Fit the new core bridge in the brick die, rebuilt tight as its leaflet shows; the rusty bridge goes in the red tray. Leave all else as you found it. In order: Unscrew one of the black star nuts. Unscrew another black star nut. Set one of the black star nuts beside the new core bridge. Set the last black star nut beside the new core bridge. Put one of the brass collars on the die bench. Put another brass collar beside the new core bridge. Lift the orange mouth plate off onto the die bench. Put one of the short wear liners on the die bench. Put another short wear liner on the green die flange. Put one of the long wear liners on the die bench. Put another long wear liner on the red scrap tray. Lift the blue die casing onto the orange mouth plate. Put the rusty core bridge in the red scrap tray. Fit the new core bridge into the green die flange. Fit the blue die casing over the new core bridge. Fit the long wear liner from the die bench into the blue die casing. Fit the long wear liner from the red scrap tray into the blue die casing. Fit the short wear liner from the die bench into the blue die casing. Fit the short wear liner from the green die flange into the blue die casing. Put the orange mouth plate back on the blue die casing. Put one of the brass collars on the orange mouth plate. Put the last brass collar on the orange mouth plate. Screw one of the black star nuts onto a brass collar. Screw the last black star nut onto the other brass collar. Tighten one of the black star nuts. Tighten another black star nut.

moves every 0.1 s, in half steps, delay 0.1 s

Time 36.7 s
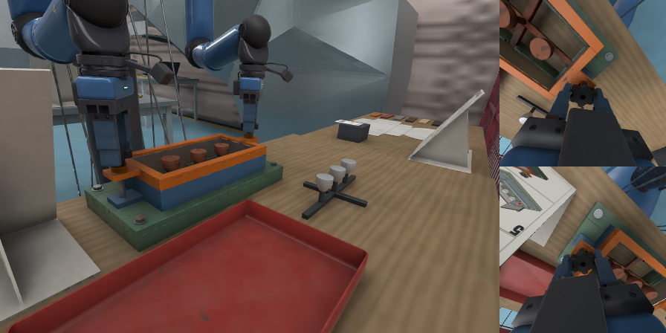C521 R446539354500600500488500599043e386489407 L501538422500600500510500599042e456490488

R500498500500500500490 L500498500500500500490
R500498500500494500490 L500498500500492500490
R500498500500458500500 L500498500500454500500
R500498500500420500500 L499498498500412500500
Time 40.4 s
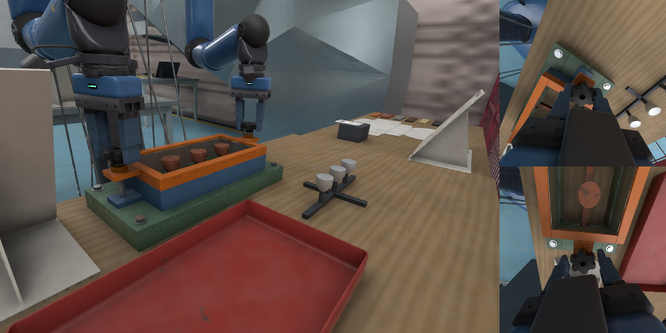C521 R446538354501600500592499461054e386489407 L501538422501600499597499475042e456490488

hold
hold
R500498500500542500500
R500498500500584500500
R500500500500598500500
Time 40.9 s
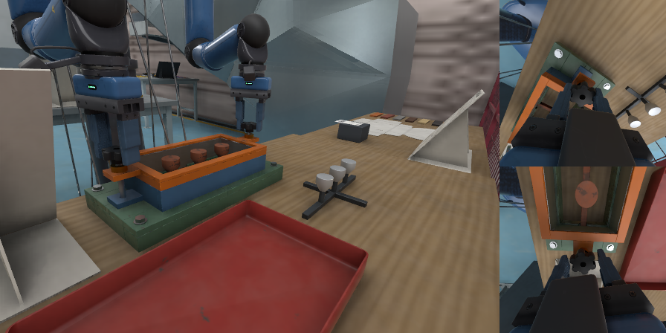C521 R446538354501600500581499442054e386489407 L501538422501600499597499475042e456490488

R500500500500600500500
R500500500500600500500
R500500500500600500500
R500500500500600500500
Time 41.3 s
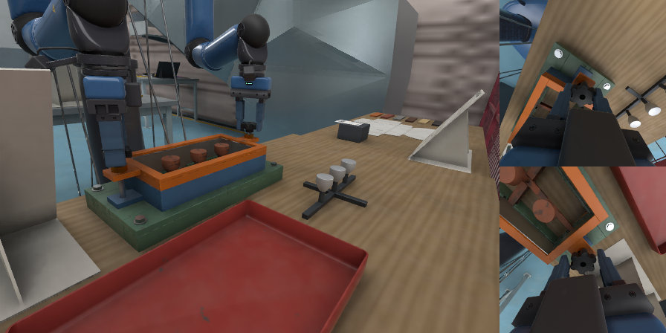C521 R446538354500600499519499402054e386489407 L501538422501600499597499475042e456490488

R500498500500600500500
R498498501500600500500
R500500500500600500500
R500500500500600500500
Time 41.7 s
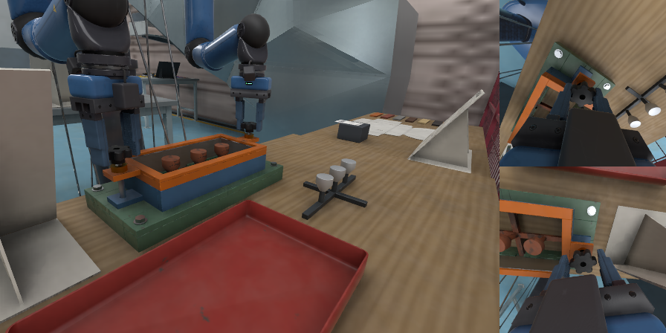C521 R446538354500600499446499416054e386489407 L501538422501600499597499475042e456490488

R500500500499600498500
R498500501499598498500
R498500501502598499500
R500498500502600499500
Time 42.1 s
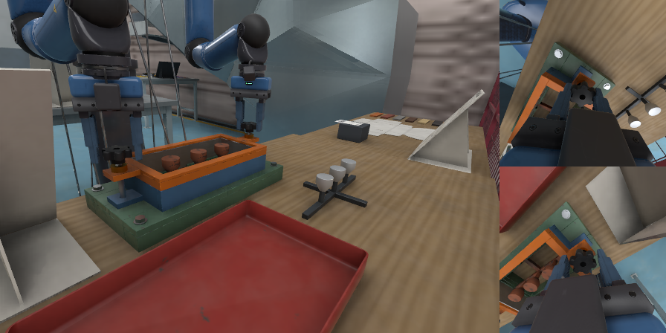C521 R445538354500600499403500476054e385489407 L501538422501600499597499475042e456490488

R502498499500600500500
R500500500500600500500
R500500500500600500500
R498500501500600500500
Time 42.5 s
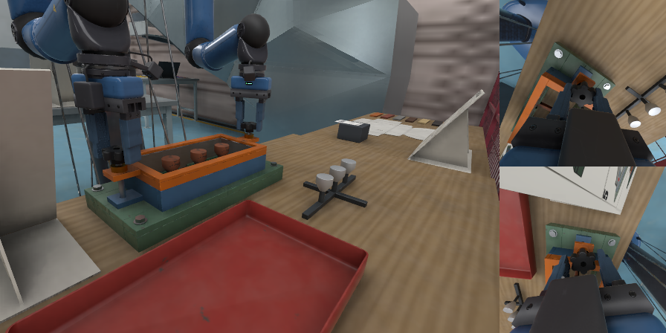C521 R446538354500600500413500550054e386489406 L501538422501600500597499475042e456490488

R501500502500600500500
R501500502500600500500
R500498500500592500500
R500498500500558500500
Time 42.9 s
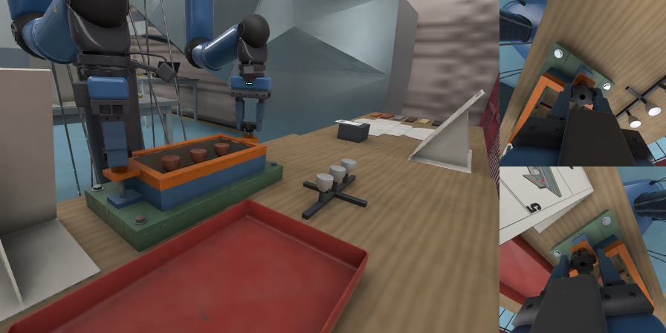C521 R446538354500600500471500596054e386489406 L501538422501600499597499475042e456490488

R500500500
hold
R498500501500500500460
R500500500500500500460
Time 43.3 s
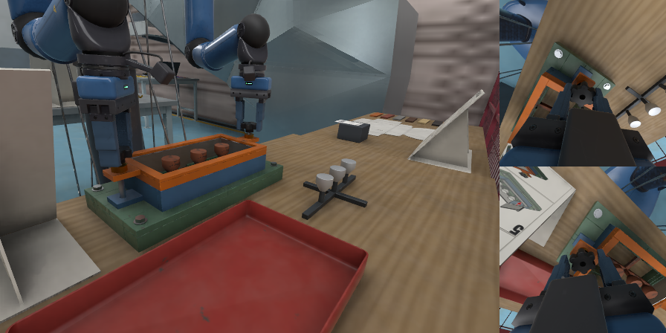C521 R446538354500600500488500599054e386489406 L501538422501600499597499475042e456490488

R500500500499500498460
hold
R500498500500500500460
R500498500500498500490
R500498500500492500490
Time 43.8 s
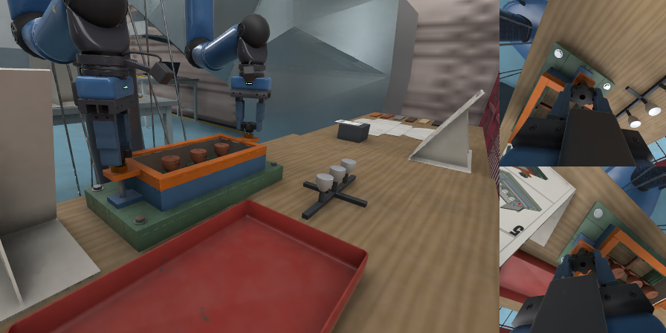C521 R446538354500600500488500599043e386489407 L501538422501600500597499475042e456490488

R500498500501458502490
R500498500500420500500
R500498500500404500500
R500498500501400502500
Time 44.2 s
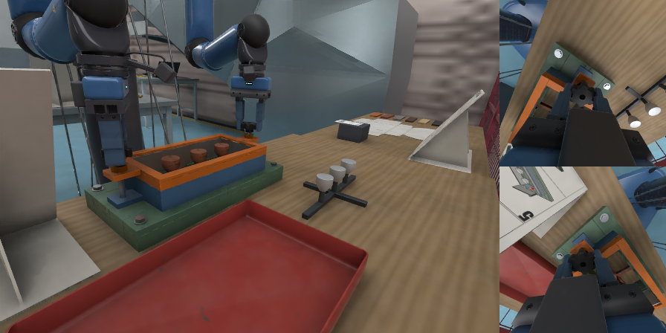C521 R446538354500600500449500586043e386489407 L501538422501600499597499475042e456490488

R500498500501400502500
R500498500500400500500
R500498500498400501500
R500498500498400501500
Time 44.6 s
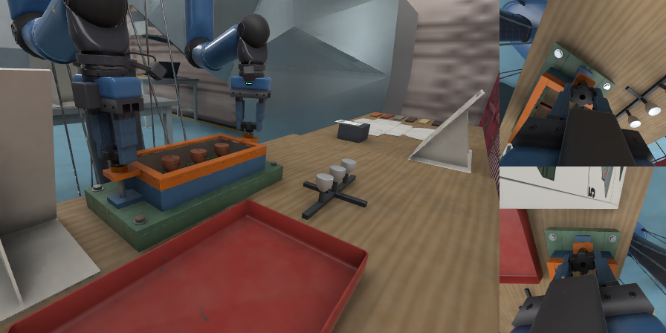C521 R446538354500600500404500527043e386489407 L501538422501600499597499475042e456490488

R500498500498400501500
R500498500500400503500
R500498500498400501500
R500498500498400501500
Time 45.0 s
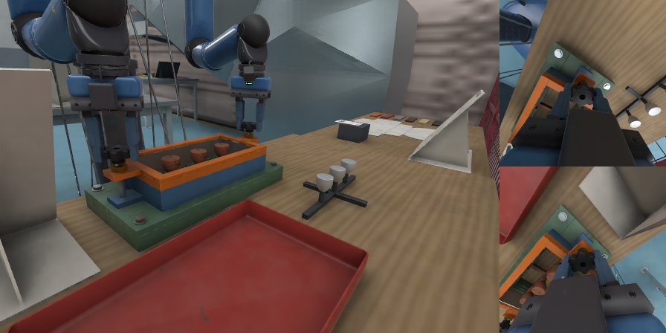C521 R446538354501600500411500454043e386489407 L501538422501600499597499475042e456490488

R500498500498400501500
R500498500498400501500
R500498500498400501500
R500498500498400501500
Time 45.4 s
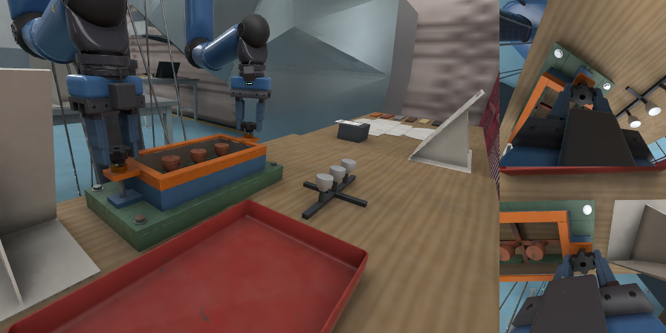C521 R446538354501600500468500405043e386489407 L501538422501600499597499475042e456490488

R500498500497400500500
R500498500497400500500
R500498500497400500500
R500498500497400500500
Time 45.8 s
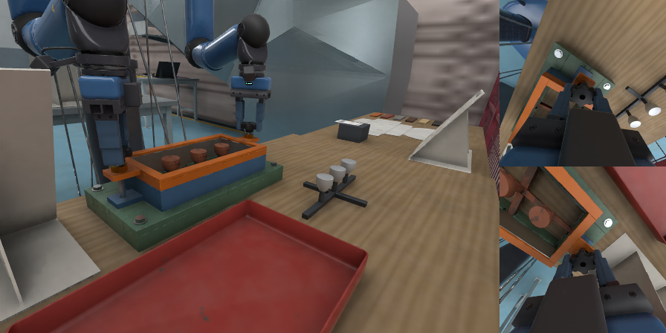C521 R446538354500600500542500409043e386489407 L501538422501600500597499475042e456490488

R501498502499400498500
R501498502499406498514
R501498502499442498511
R500498500499480498500
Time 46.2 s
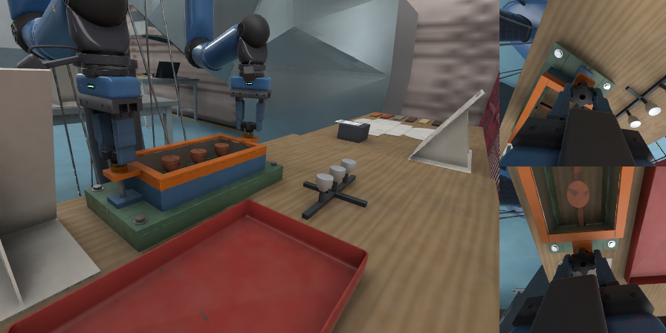C521 R446538354500600500591500458043e386489407 L501538422501600500597499475042e456490488

R500500500
hold
hold
R500500500500506500500
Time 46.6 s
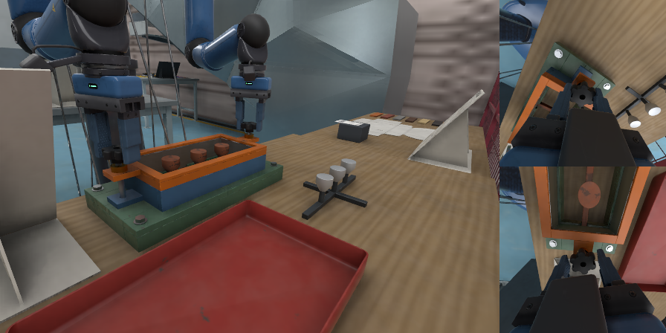C521 R446538354501600500592499461054e385489407 L501538422501600499597499475042e456490488

R500498500500538500500
R500498500500574500500
R500500500500590500500
R500500500500592500500
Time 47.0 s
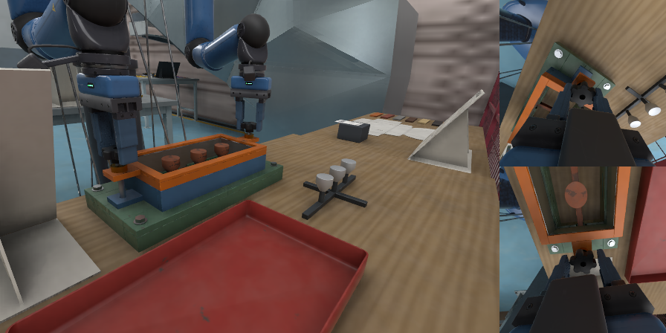C521 R446538354501600499571499430054e385489407 L501538422501600499597499475042e456490488

R500500500500590500500
R500500500500584500500
R500500500500552500500
R500498500500518500500
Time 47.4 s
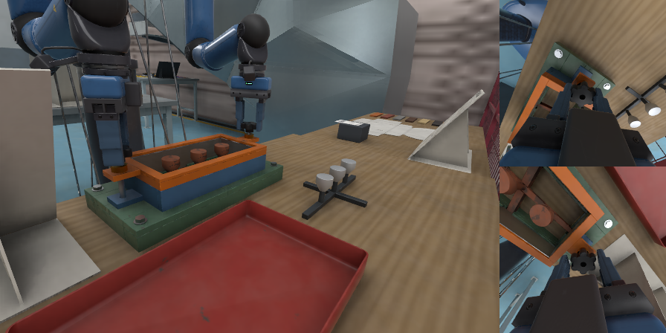C521 R446538354500600499516499401054e386489407 L501538422501600499597499475042e456490488

hold
R498500501502500499460
R498500501502500499460
R500500500500500500460
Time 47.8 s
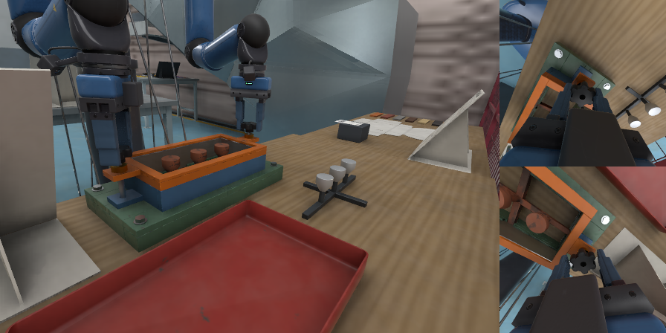C521 R446538354501600500512500401054e386489407 L501538422501600499597499475042e456490488

hold
R500500500500500500460
R500500500500500500490
R500500500500496500490
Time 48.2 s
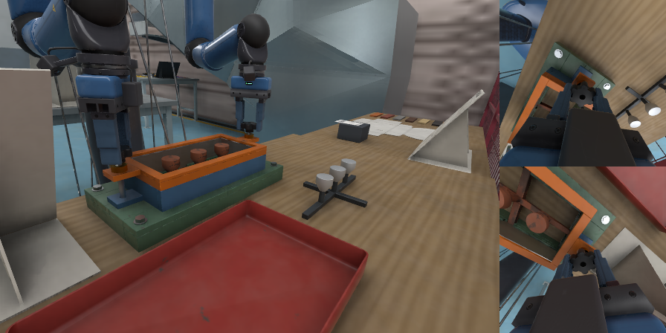C521 R446538354500600500512500401042e386489407 L501538422501600499597499475042e456490488

R500500500500482500490
R500498500500472500500 L500498500
R500494500500478500500 L500494500
R500492500 L500490500
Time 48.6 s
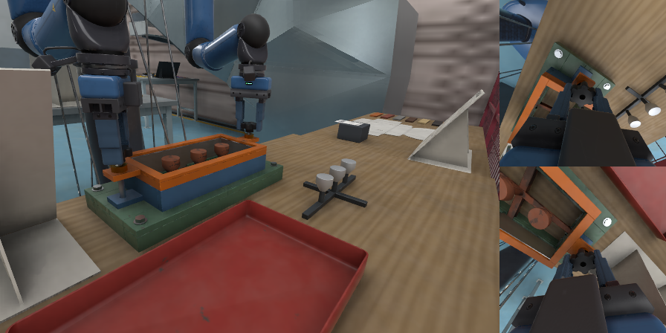C521 R446538354500600500526500403042e386489407 L501538422501600500597499475042e456490488

R498494501
hold
R500498500
hold
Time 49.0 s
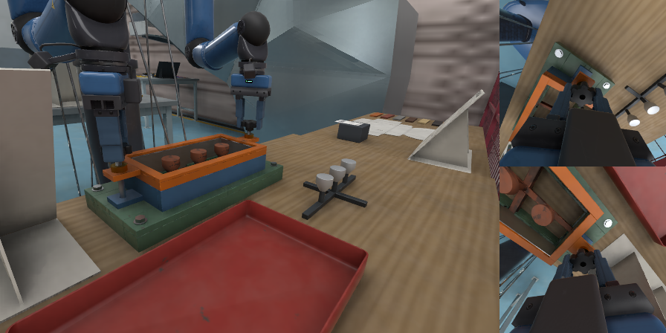C521 R446537354501600500527499404042e386489407 L501537422501600499597499475042e456490488

hold
hold
R500484500 L500482500
R503468500 L503468500
R518468505500498500500 L513468498
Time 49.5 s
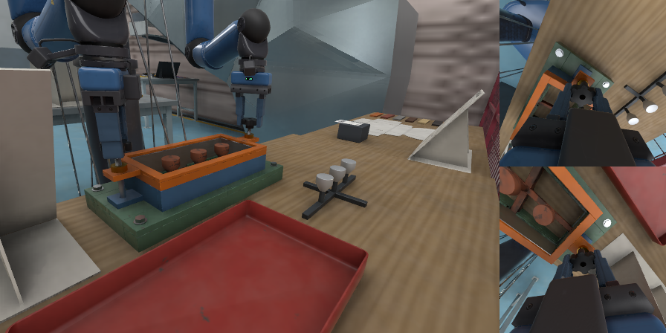C521 R446533354501600500527499404042e386489406 L501533422501600499597499475042e457490487

R536476509500494500500 L527478493
R561496513500488500500 L548504485501502502500
R583514517500484500500 L567532480501504502500
R596522518500484500500 L575552479500504500500
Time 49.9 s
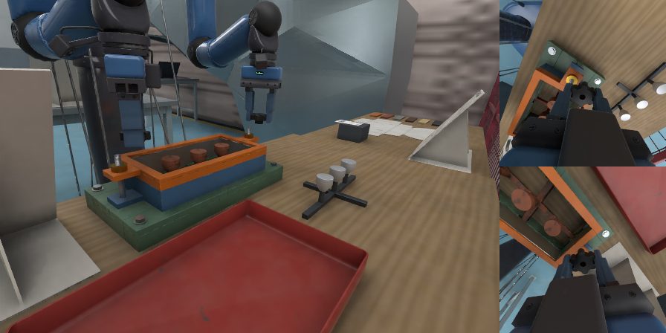C521 R458532357500600499535499406042e392490400 L511534419500600500596500473042e462490481

R599524519502484499500 L575562479499504498500
R598522521502484499500 L574564480499504498500
R597518523502482499500 L574562480499504498500
R597514523500482500500 L575560481499504498500
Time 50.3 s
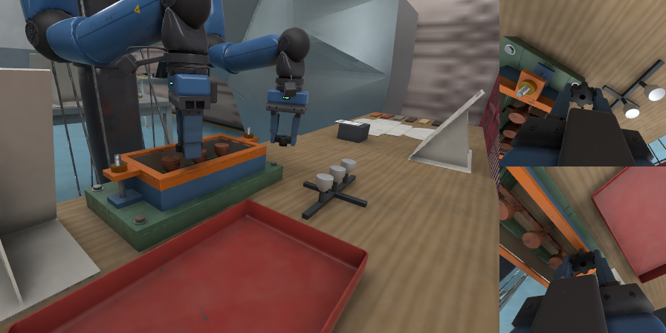C521 R480537362500600500547500412042e407489393 L528548415500600500596500471042e472488472

R595518521499484498500 L577558480499504498500
R587536519500486497500 L575556479499504498500
R579556518502486499500 L569554481499504498500
R572568515500486500500 L547544487
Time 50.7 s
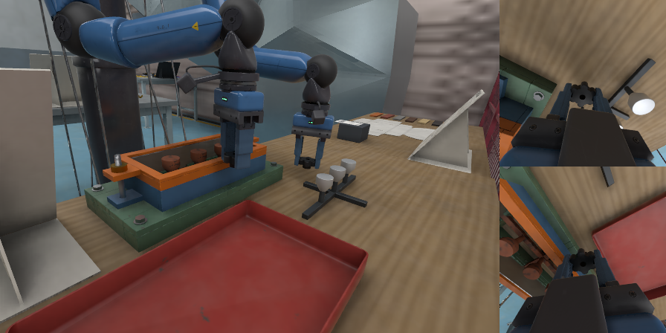C521 R499545367499600500557500418042e423486390 L544561411499600500595500468042e486482462

R568570513499488498500 L526532492
R565566513500488497500 L510522498
R561562513500488497500 L502516499
R542550507
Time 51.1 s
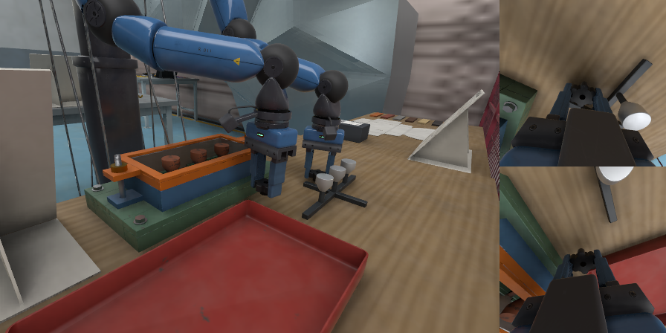C521 R514560370500600500564500423042e439479387 L547567410500600499595500467042e490479458

R522538504499496498500 L500502500
R508526501
R500518500
hold
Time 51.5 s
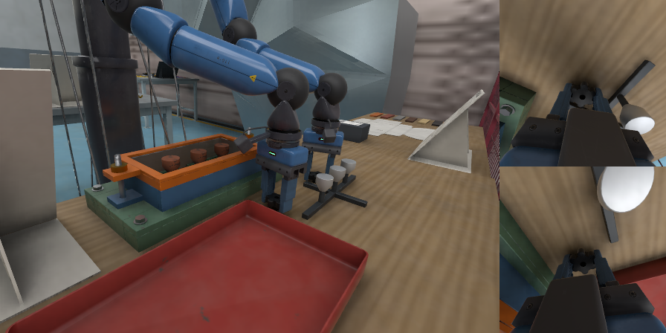C521 R517567371500600499566500425042e446475387 L548567410500600499595500467042e490479458

hold
hold
R500500500
hold
hold
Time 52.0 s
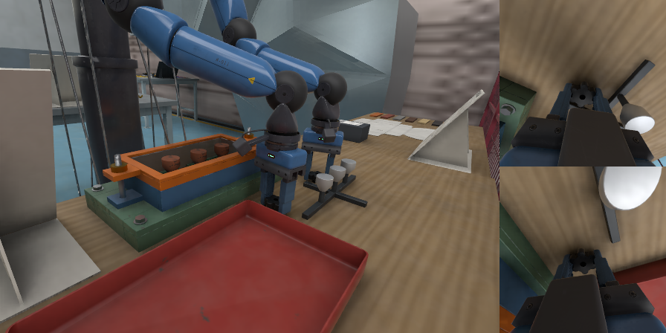C521 R517567371500600499566499424042e446475387 L547567410500600499595500467042e490479458

R500500500
R500502500500500500514 L500502500500500500515
R500502500500500500512 L500502500500500500512
hold
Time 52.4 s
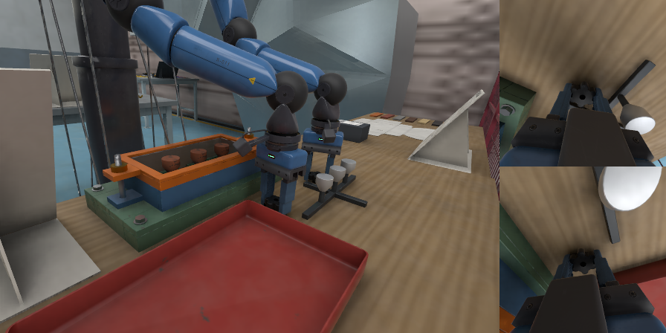C521 R517567371500600499566499424042e446474387 L547567410500600499595500467047e491479458

hold
hold
hold
R498496501 L498496501
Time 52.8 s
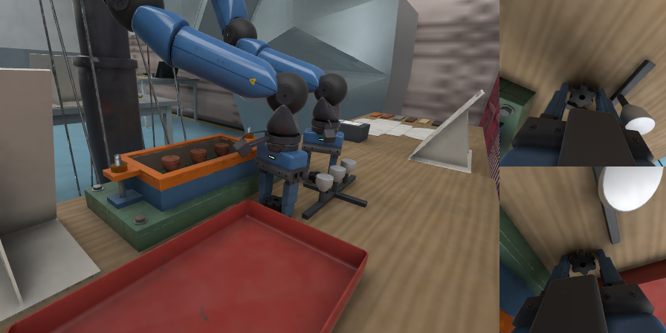C521 R517568371500600499566499424054e446474387 L548568410500600499595500467054e491479458

R498482501 L498482501
R497466500 L498466501
R497450500 L496452501
R489440498500504500491 L490442502500500500491
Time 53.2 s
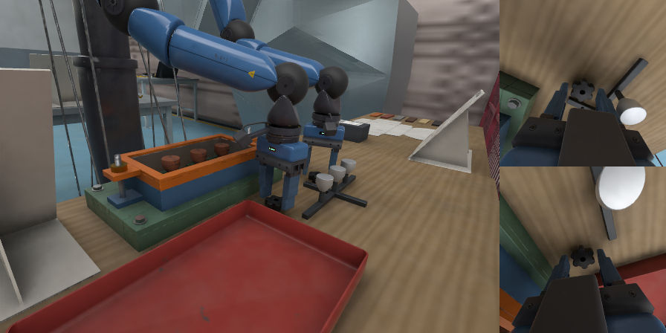C521 R517561371500600499566499424054e442477387 L547561410500600499595499467054e488481460

R465436493500512500500 L467440509
R440436488500522500500 L441446517
R426436486501526502500 L423450522
R420438483501526502500 L414450524
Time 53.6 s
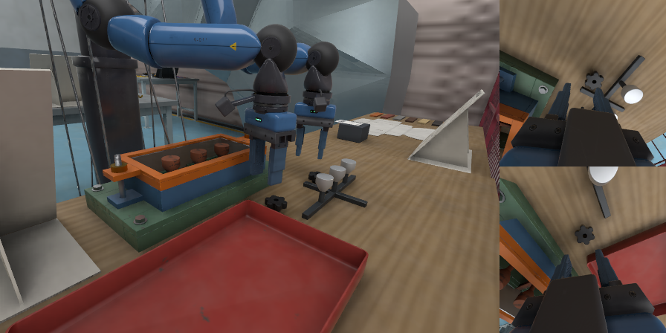C521 R506546368501600500554499416045e428484389 L536548413501600499595499468045e477486468

R412450483500530500500 L414448524
R407468482501532502500 L418444523
R403488480501534502500 L420444522
R402502479501536502500 L420448522
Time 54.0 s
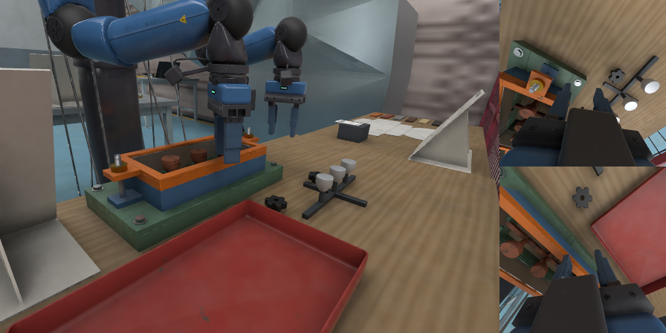C521 R486539364501600500533500406045e411489392 L518536418501600499595499468045e465489478

R399506478500536503500 L418468523
R400500480498534501500 L422494521
R400488480500534500500 L443526516
R403480480500534500500 L468548510
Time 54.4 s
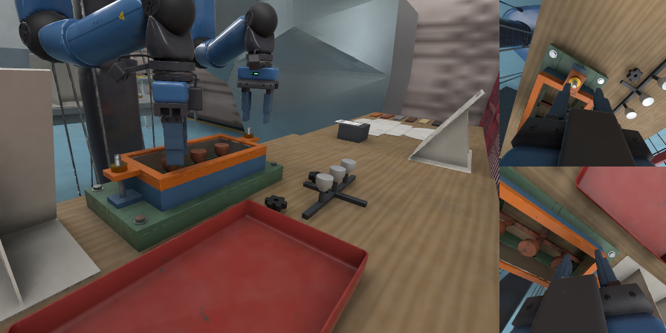C521 R464538359501600500507500400045e395490398 L502534422501600499595499467045e457490487

R411478482500532503500 L488548504
R422484484500528503500 L497538500
R445508487500520500500 L500520500
R468530493500512500500 L500506500
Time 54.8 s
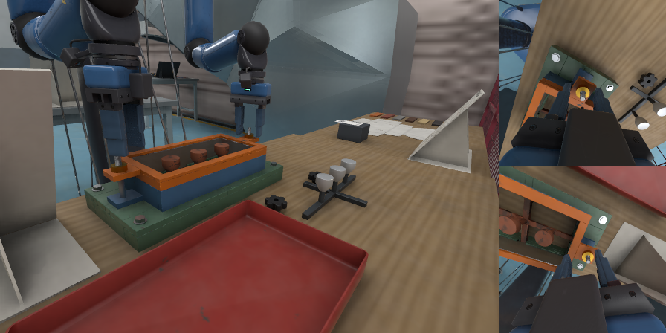C521 R447536355501600500486500401045e386489406 L501542423500600499595500467045e456490489

R486538498
R496534498
R499520498
hold
